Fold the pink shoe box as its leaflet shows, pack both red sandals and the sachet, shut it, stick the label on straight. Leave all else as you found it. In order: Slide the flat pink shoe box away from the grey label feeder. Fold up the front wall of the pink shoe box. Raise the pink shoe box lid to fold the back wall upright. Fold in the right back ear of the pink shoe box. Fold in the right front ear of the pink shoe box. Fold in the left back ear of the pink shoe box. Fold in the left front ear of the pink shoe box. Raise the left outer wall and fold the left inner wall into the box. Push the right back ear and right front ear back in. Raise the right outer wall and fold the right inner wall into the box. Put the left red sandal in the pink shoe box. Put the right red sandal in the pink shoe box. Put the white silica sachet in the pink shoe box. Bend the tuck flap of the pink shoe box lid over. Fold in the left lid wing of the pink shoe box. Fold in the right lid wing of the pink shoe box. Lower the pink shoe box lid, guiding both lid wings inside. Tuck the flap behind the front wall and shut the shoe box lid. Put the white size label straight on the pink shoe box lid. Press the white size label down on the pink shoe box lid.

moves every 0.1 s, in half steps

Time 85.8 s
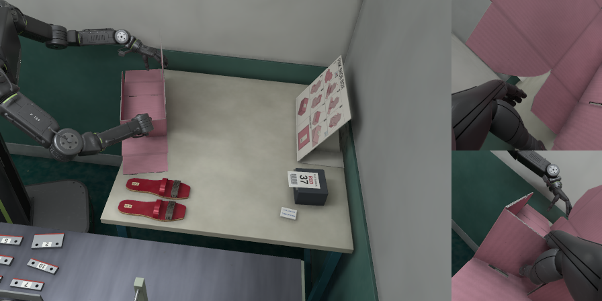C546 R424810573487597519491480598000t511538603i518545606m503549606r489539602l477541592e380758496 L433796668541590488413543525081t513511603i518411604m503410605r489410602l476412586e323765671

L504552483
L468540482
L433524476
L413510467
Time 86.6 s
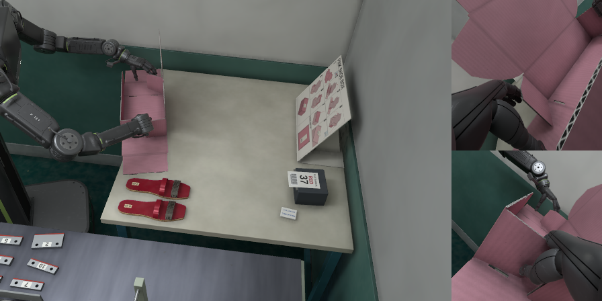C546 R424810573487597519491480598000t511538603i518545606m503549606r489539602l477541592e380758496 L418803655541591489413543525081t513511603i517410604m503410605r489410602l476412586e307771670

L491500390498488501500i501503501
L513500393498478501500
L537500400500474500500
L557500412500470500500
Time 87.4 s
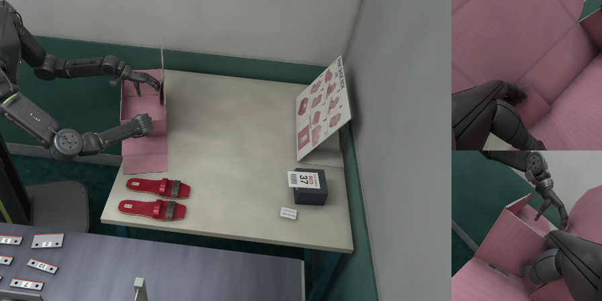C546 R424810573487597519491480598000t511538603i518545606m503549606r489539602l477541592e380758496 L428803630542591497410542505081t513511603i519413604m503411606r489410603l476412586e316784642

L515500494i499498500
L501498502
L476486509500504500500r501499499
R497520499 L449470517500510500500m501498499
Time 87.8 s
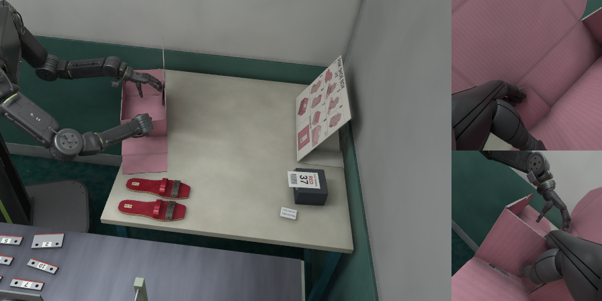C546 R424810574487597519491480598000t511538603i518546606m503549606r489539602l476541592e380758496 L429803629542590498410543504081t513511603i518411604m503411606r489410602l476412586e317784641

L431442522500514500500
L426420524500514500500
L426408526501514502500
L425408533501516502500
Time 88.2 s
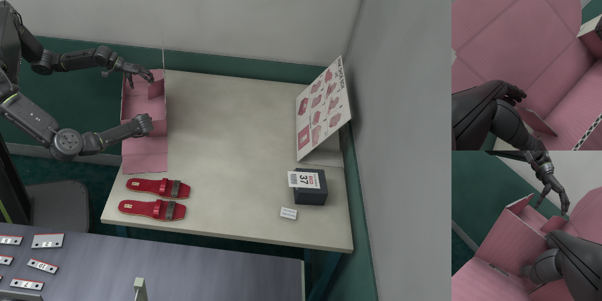C546 R424810574487597519491480598000t511538603i518545606m503549606r489539602l476541592e380758496 L418792633543590495410543510081t513511603i518411604m504410605r490410602l476412586e308783651

L415424547501518502500m499501500
L406442563500520500500
L396460576500522500500
L397472577500522500500
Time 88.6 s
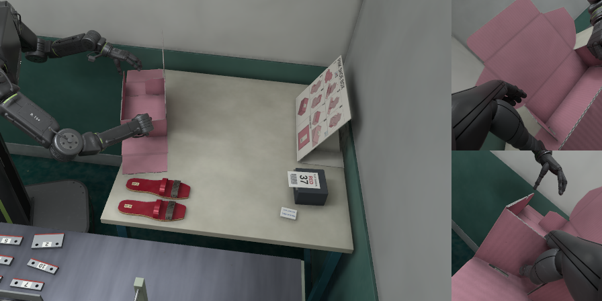C546 R424810574487597519491480598000t511538603i518545606m503549606r489539602l476541592e380758496 L404782641542590491412543519081t513511603i518411604m503411605r490410602l476412586e297776666

L423482557499518503500
L457490533
hold
hold
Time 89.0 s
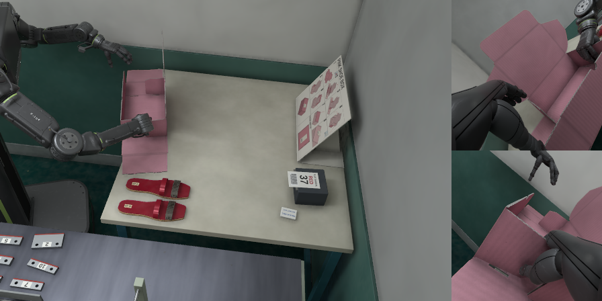C546 R424810574487597519492480598000t511538603i518545606m503549606r489539602l476541592e380758496 L394779648541591488413542525081t513511603i518411604m503411605r490410602l476412586e287767675

L500500500500500500500
hold
hold
R497518499497500510500 L505520502
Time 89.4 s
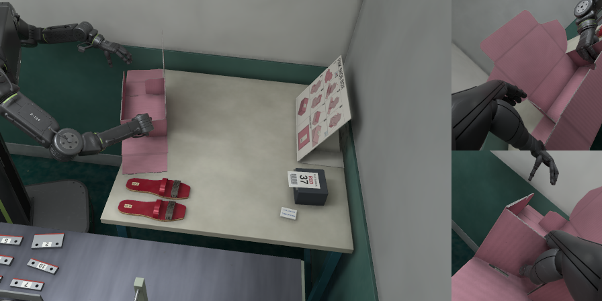C546 R424810574487597519491480598000t511538603i518545606m503549606r489539602l476541592e380758496 L394779648541591488413542525081t513511603i518411604m503411605r490410602l476412586e286767675

R497516499497498516500 L510538505500502500500
R497514499497496520500 L515556505
R499514498496496523500 L517560506
R499512498496496523500 L528560507500502500500
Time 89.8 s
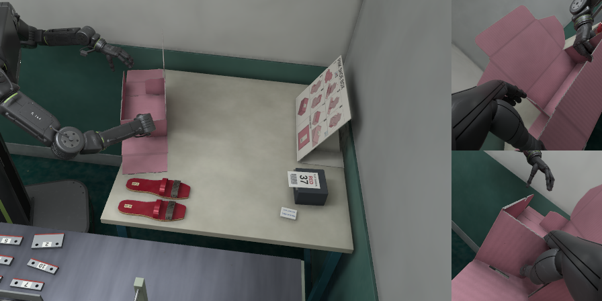C546 R424809574482597518491480598000t510538603i517546606m503549606r489539602l476541592e381757498 L396786649541590487413543526081t513511603i518411604m503411605r490410602l476412586e287768674

R499514498497498520500 L539554507
R500516496498498518500 L536538504
hold
L511508500
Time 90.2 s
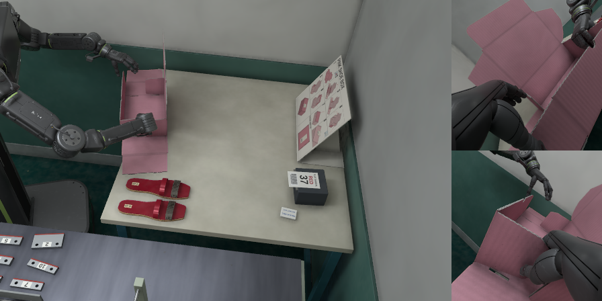C546 R424809574479596517491480598000t510538603i517545606m503549606r489539602l476541592e382757500 L400793650541590487414543527081t513511603i518411604m503411605r490410602l476412586e290769673

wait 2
L504502499
hold
L506504498
L506504500
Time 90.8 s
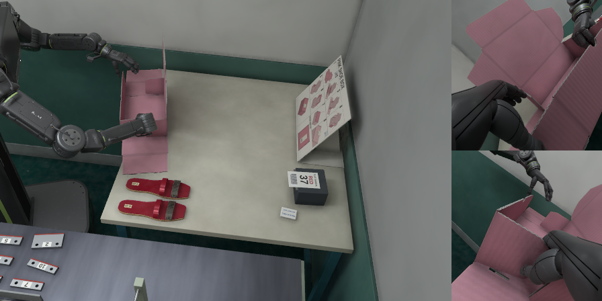C546 R424809574479596517491480598000t510538603i517545606m503549606r489539602l476541592e382757500 L401793650541590487414543527081t513511603i518411604m503411605r490410602l476412586e291770673

L506504500
hold
hold
R499518496 L534502500
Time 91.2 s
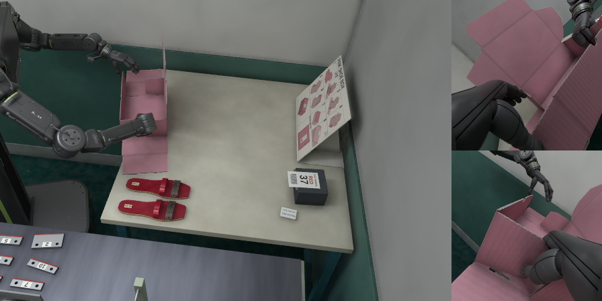C546 R424809574479596517491480598000t510538603i517545606m503549606r489539602l476541592e382757500 L401793650541590487414543527081t513511603i518411604m503411605r490410602l476412586e291770673

L564502499501502502500
L588500490501506502500
L594498477500512500500
L586498455500520500500
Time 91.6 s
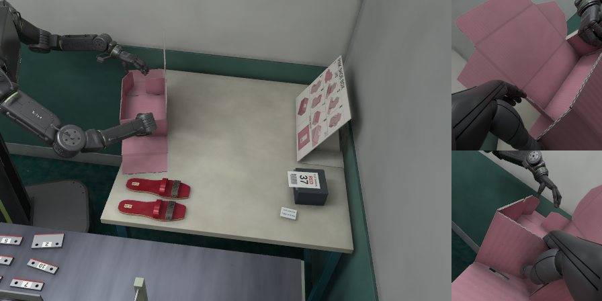C546 R424809574479596517491481598000t510538603i517546606m503549606r489539602l476541592e382757500 L413793648540591485414542530081t512513602i518411604m503411605r490410602l476412586e302771672

L575498438500528500500t501497501
L558500421502532499500
L539500411500532500500t501497501
L517500404500532500500t501497501
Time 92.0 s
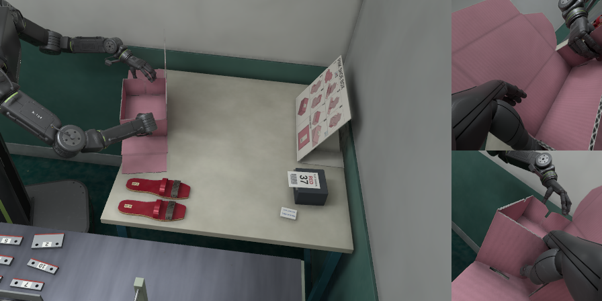C546 R424809574479596517491480598000t510538603i517546606m503549606r489539602l476541592e382757500 L422793636536591480420542544081t512512603i518411604m503411605r490410602l476412586e315770669

L500500404500532500500
L480500407499532498500t501497501e511512479
L466500415499530498500t501497501
L455502425500528500500t501497501
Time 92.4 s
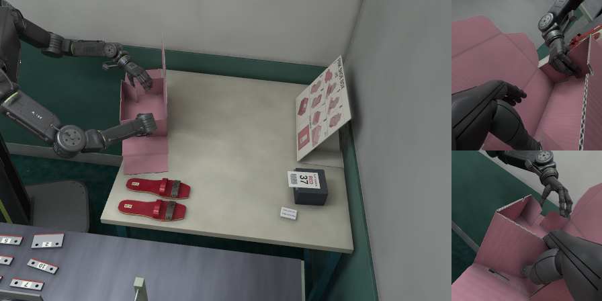C546 R424809574479596517491480598000t510538603i517545606m503549606r489539602l476541592e382757500 L418793622533591474429543557081t512510603i518411604m503411605r490410602l476412586e318771665

L452502441500526500500
L464502462
L483498483
L515482507498496501500
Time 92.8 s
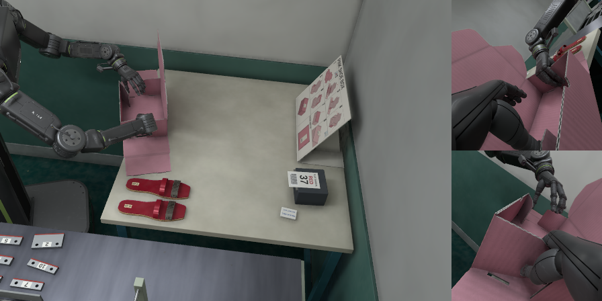C546 R424809574478596517491481598000t509538603i517544606m503550607r489539602l476541592e382757500 L413793616531591471435543563081t513509604i518411604m503411605r490410602l476412586e316772665

L541462529499486503500t501500500
L543436539501482502500
L524424547501482502500t501501499
L485444561504482505500
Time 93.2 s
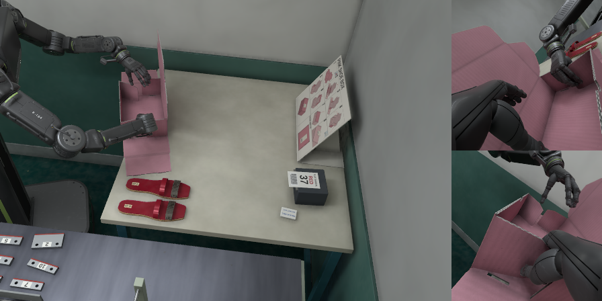C546 R424809574478596517491481598000t509538603i517544606m503550607r489539602l476541592e382757500 L418784622532591473430542557081t513509603i518411604m503411605r490410602l476412586e320770667

L451478579505480507500t500502500
L425516595506478511500
L413538603509478512500t499501500
L409548605509480514500
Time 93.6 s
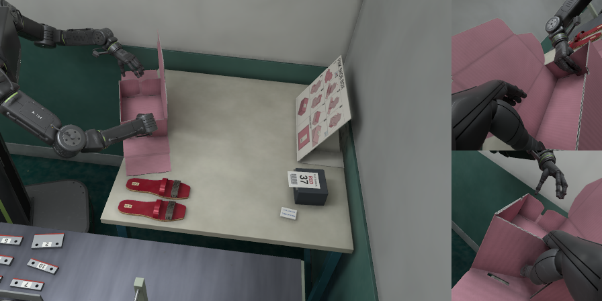C546 R424809574478596517491481598000t509538603i517544606m503550607r489539602l476541592e382757500 L407785637531593480421536550081t513511603i518411604m503411605r490410602l476412586e308766675

L407552606509480514500
L405552606509480514500
L405552606509480514500
L407554606509480514500e401442533
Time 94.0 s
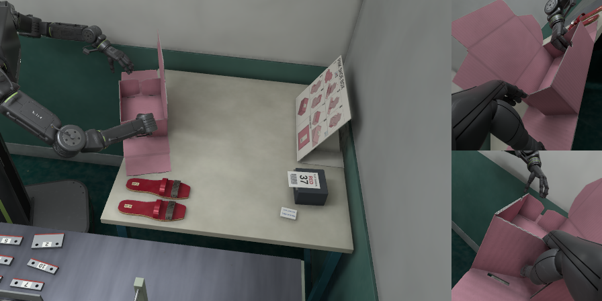C546 R424809574478596517491481598000t509538603i517544606m503550607r489539602l476541592e382757500 L391793654526596488414529542081t513511603i518411604m503411605r490410602l476412586e291759682

L408558601509480514500
L414572590507482512500
L419586575506486511500
L428608557
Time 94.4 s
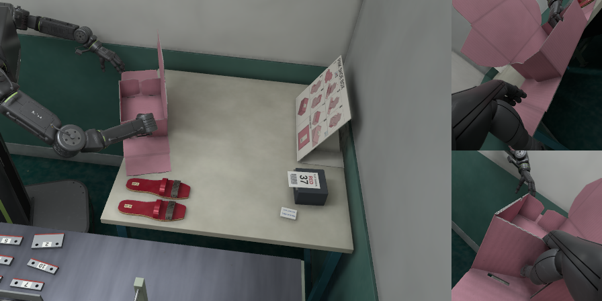C546 R424809574478596517491481598000t509538603i517544606m503550607r489539602l476541592e382757500 L378804667521597493409523535081t513511603i518411604m503411605r490410602l476412586e278751685

L436616541
L456592525
hold
hold
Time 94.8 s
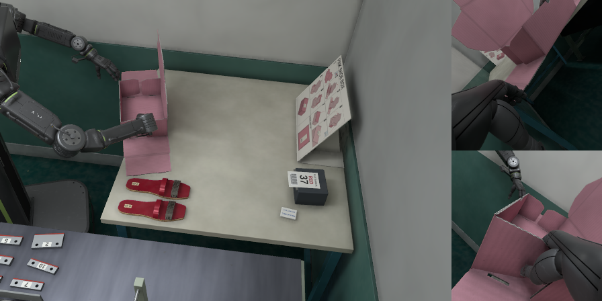C546 R424809574478596517491481598000t509538603i517544606m503550607r489539602l476541592e382757500 L371818672521598494409522534081t513511603i518411604m503411605r490410602l476412586e273752683

hold
L502502499
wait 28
L504494499
R496518495497500516500 L511458494
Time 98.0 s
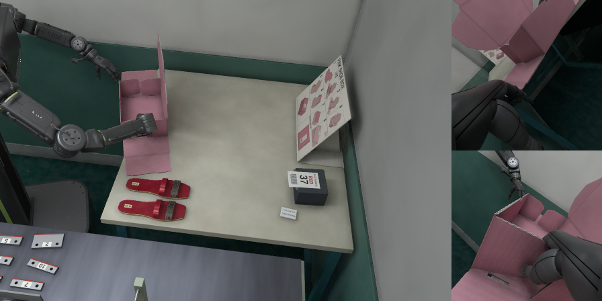C546 R424809574478596517491481598000t509538603i517544606m503550607r489539602l476541592e382757500 L370818672520598494408521534081t513511603i518411604m503411605r490410602l476412586e273752683

R494520496498500518500 L522416490
R494522496499498520500 L533388481
R493522494499498520500 L547382472499500496500e517472522
R493522494499498520500 L563396457497500493500e531504508
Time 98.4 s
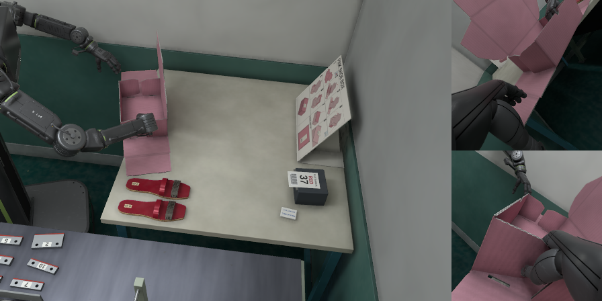C546 R423809574476596517491481598000t508539603i517544606m503550607r489539602l476541592e382757501 L374804670521598494408521534081t513511603i518411604m503411605r490410602l476412586e274746687

L581412444494500489500e548538492
L597430434492502486500
R498522494498500518500 L607440427492502484500
L612446423491502482500
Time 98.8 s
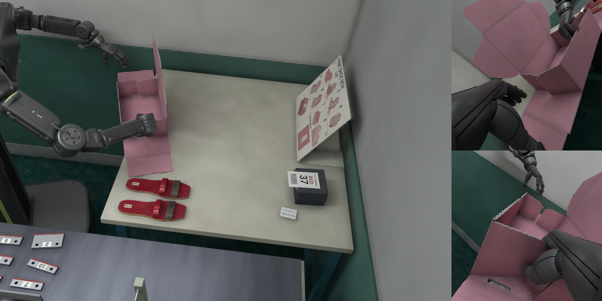C546 R423809574476596516491481598000t507539602i517543605m503550607r489539602l476541592e382757501 L387791661527596491410528534081t513511603i518411604m503411605r490410602l476412586e283753685

L613448421491502482500
L612454422491502482500
L607462426494502483500
L592490438495502487500
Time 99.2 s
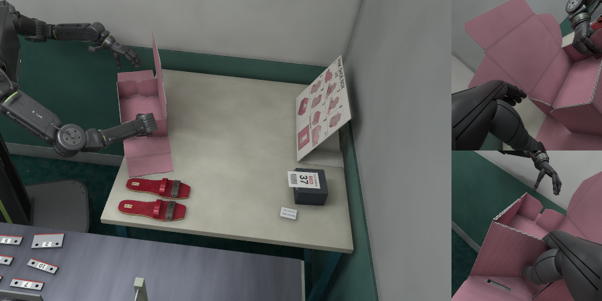C546 R423809574476596516491481598000t507539602i517543605m503550607r489539602l476541592e382757501 L405783649536592486414538533081t513511603i518411604m503411605r490410602l476412586e299764679

L576524448496502491500
L561558462
L545576472
L530562482
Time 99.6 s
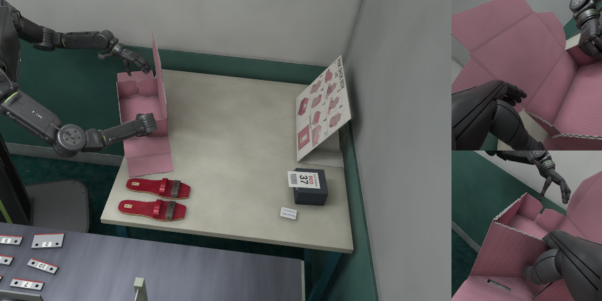C546 R423809574476596516491481598000t507539602i517543605m503550607r489539602l476541592e382757501 L415788642539591484416542533081t513511603i518411604m503411605r490410602l476412586e308769672

L515540490
hold
hold
hold
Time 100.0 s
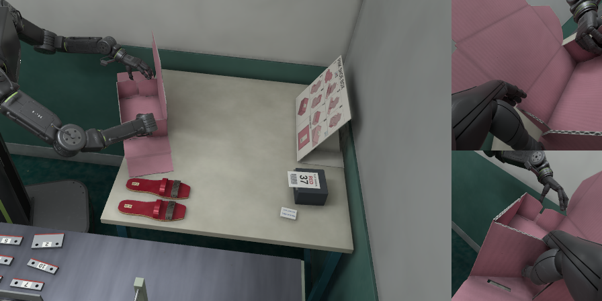C546 R423809574476596516491481598000t507539602i517543605m503550607r489539602l476541592e382757501 L417793641539591484416542533081t513511603i518411604m503411605r490410602l476412586e309771670

hold
hold
hold
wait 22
R501520491500498511500 L502502495
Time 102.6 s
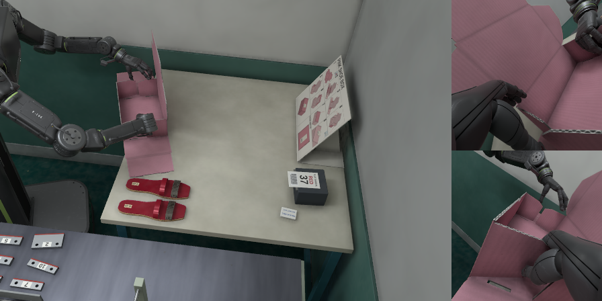C546 R423809574476596516491481598000t507539602i517543605m503550607r489539602l476541592e382757501 L417793641539591485416542533081t513511603i518411604m503411605r490410602l476412586e309771670

R505518490500496504500 L499502492500498500500
R507516489501494497500 L498502488
R508512488502492495500 L494500485500496500500
R508510488501492491500 L492500486500496500500
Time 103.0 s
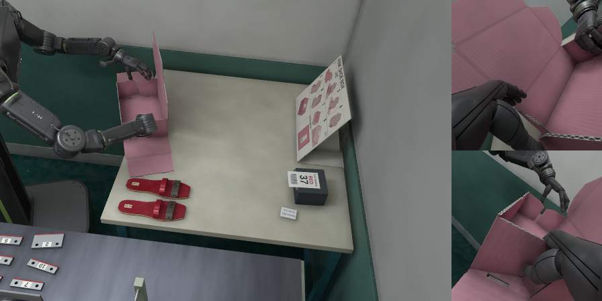C546 R424810573481597517487481597000t509538603i518544606m503550607r489539602l476541592e382757500 L416793640540591485415542532081t513511603i518411604m503411605r490410602l476412586e308771669

R509508490500494489500 L492500486500496500500
R506508493501496491500
hold
hold
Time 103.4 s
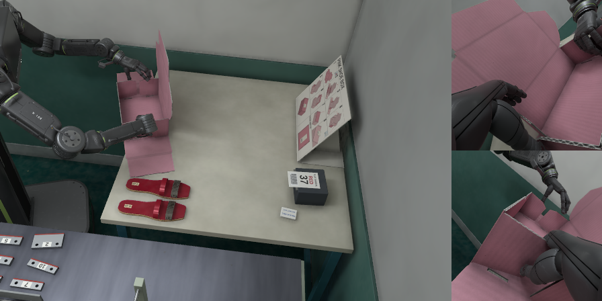C546 R425810572485597517483481597000t510538603i518545606m503550607r489539602l477541592e381757499 L415793638540591486415542531081t513511603i518411604m503411605r490410602l476412586e307773668

hold
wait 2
L497500499
L496498500
hold
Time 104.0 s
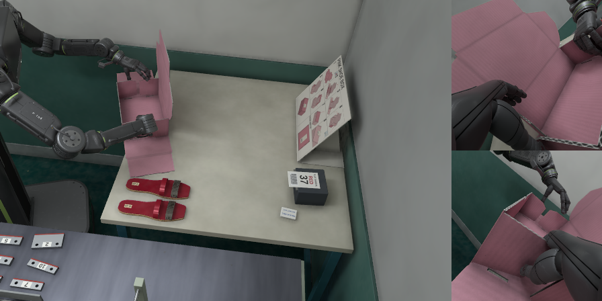C546 R425810572485597517483480597000t510538603i518545606m503550607r489539602l477541592e381757499 L415793638540591486415542531081t513511603i518411604m503411605r490410602l476412586e307773668

hold
L497500499
hold
hold
Rt508537473i498474485
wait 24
R501504497499500503500 L503500497
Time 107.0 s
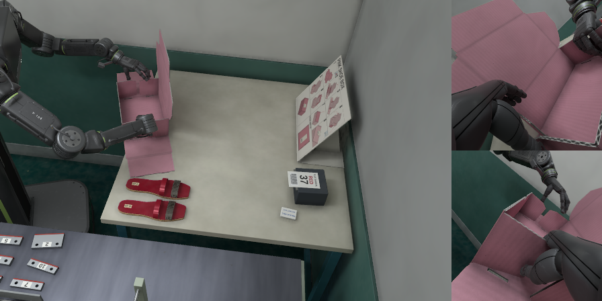C546 R425810572485597517483480597000t509539603i518545606m503550607r489539602l477541592e381757499 L415793638540591485415542531081t513511603i518411604m503411605r490410602l476412586e306773668

R499502496498500505500 L503500492
R499500496498500507500 L507500485500502500500
R497500497498500505500 L509498473500506500500
L512498453500512500500
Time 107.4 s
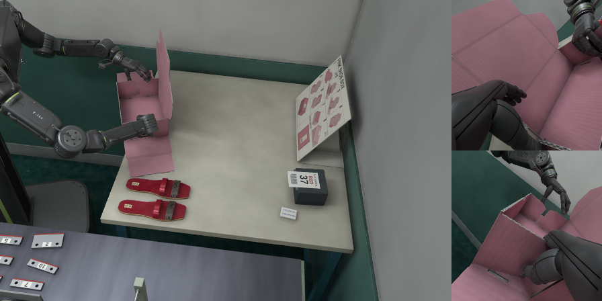C546 R425809572482597516483480597000t509538603i517545606m503550607r489539602l477541592e382757499 L416793636540591485415542532081t513511603i518411604m503411605r490410602l476412586e307773667

L512498436500520500500
R499504496 L507500429500522500500
R499506496 L499500430500522500500
R499510496 L491500435500520500500
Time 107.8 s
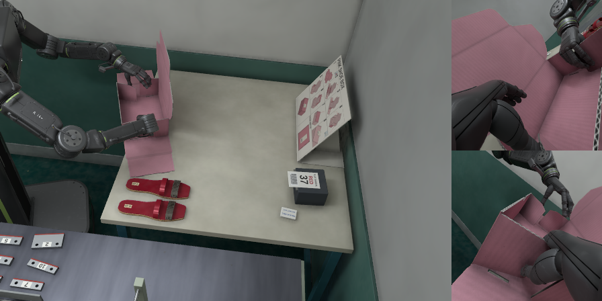C546 R425809572482597516483481597000t509539603i517545606m503550607r489539602l477541592e382757499 L417793625537591481419542541081t512511603i518411604m503411605r490410602l476412586e312773665

R497514497500500500500 L484498440500520500500
R497516497t508537473i498474484 L480498448500518500500
R497518497 L479498455500516500500t501499500
R499518496498500501500 L476500460500516500500
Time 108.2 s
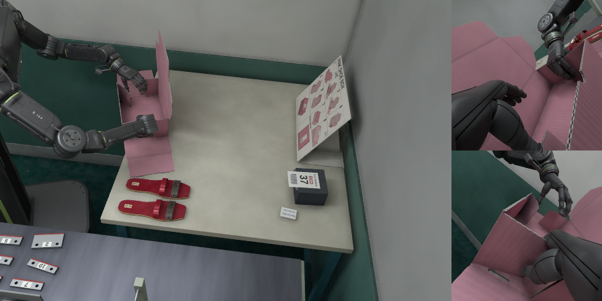C546 R425810572483597517483480596000t509539603i518545606m503550607r489539602l477541592e382757499 L414793617536591477424542549081t512511603i518411604m503411605r490410602l476412586e313774665

R499520496 L473500463500514500500
Rt511537473i498475486 L468502465498514501500t502499501
L466502468498512501500
L474502478t502498500
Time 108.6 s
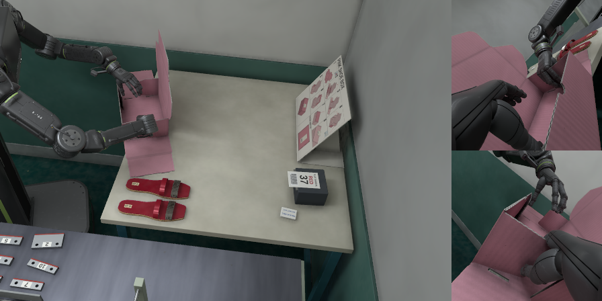C546 R425810572483597517483480596000t509539603i518545606m503550607r489539602l477541592e382757500 L409793612534591474428542555081t511510603i518411604m503411605r490410602l476412586e312774665

R497520497 L485502489500504500500t502498500
L493500494t504499500
Le497506493
Lt505501500
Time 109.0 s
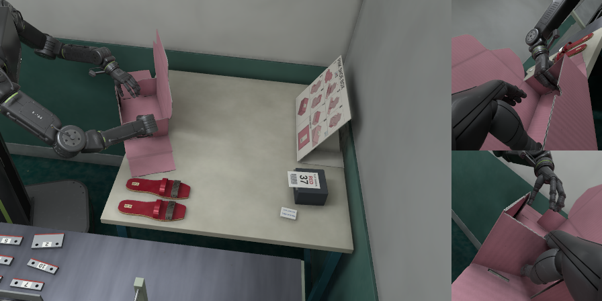C546 R425810572483597517483480596000t509539603i518545606m503550607r489539602l477541592e382757500 L408793611534591474429542556081t511507603i518411604m503411605r490410602l476412586e311774665

hold
Lt505500500
hold
hold
Lt505500500
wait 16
Lt505501500
hold
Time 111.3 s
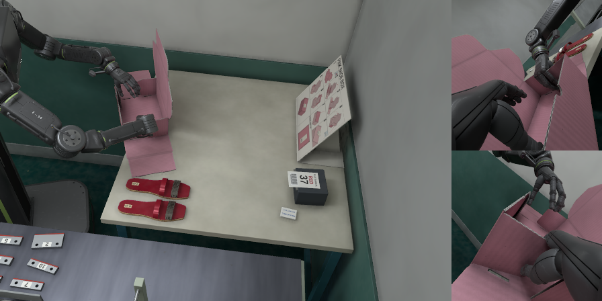C546 R425810572483597517482480596000t509539603i518545606m503550607r489539602l477541592e382757500 L408793611534590474429543556081t513507603i518411604m503411605r490410602l476412586e311774665

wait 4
L497502497
L495502493
L493502492t504500499
L492500490
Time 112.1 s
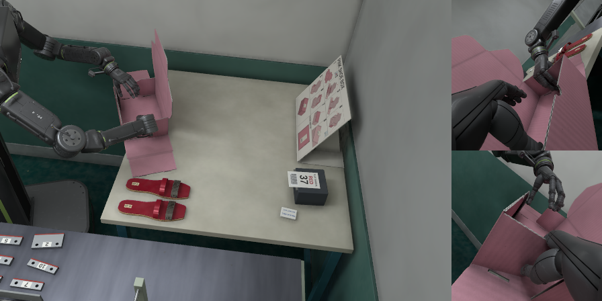C546 R425810572483597517482480596000t509539603i518545606m503550607r489539602l477541592e382757500 L407793610534590474429543556081t514507603i518411604m503411605r490410602l476412586e310774665

L493500492
Lt504500500
Lt503500500
hold
hold
Lt503501500
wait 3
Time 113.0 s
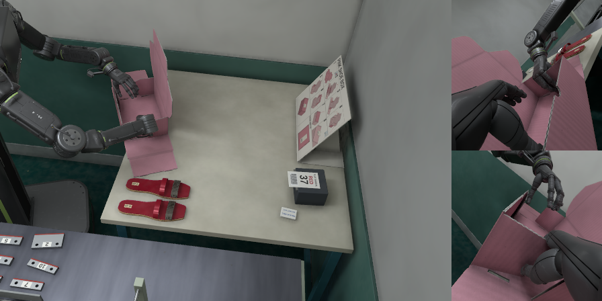C546 R425810572483597517482480596000t509539602i518545606m503551607r489539602l477541592e382757500 L406793609534590474429543556081t513506603i518411604m503411605r490410602l476412586e310775664

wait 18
R500512496 L519486521500484500500
R500508496497502503500 L533470541500472500500
R500502496 L536448555500464500500
R500500496498500505500 L522436554501464502500
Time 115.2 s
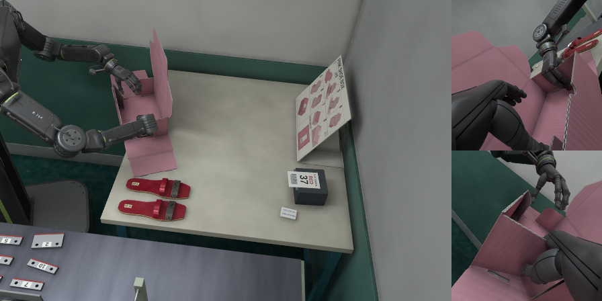C546 R425810572482597516483481597000t509539603i518545606m503551607r489539602l477541592e382757500 L410790614536591477423542548081t515506603i518411604m503411605r490410602l476412586e310775663

L490446540501460504500t499502501
R499500496 L459464526502456506500t498503501
L435484514502450506500t497503500
L428500508502450506500
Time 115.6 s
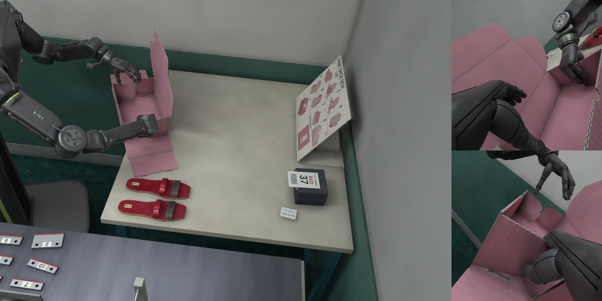C546 R425809572481597516482481597000t509539603i518545606m503550607r489539602l477541592e382757500 L407783620538592486413540530081t514509604i518411604m503411605r490410602l476412586e306778660

L436522505502456506500
L452546503501468504500t500501500
L471570502503480503500t500501500
L485584501
